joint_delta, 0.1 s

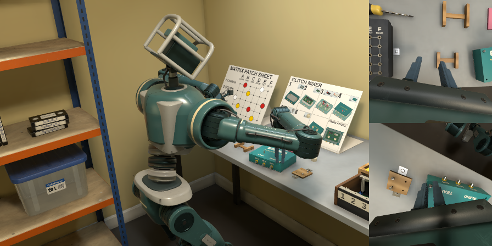R joints 73 52 -82 117 -101 89 -154, 397 -194 58, 0 2 -100, -62 78 2, 12. L joints 93 54 -100 132 -120 74 73, 425 162 114, 45 -9 -89, -18 -98 0, 40. Torso joints 373. Base. Camera -654 -1226 828, 47 80 -37, 84 -53 -9

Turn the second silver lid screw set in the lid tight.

R490500513504494506676488 L500500500500500500500500 B500500500
